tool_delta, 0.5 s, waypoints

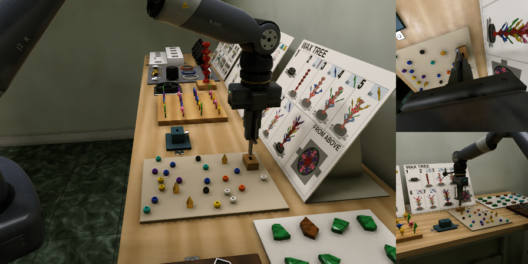R 123 326 677, -1 100 0, 99 1 13, 7. Base. Camera 420, 0 43 90, 100 1 0

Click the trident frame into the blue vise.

R561438475500500500493 B500500500
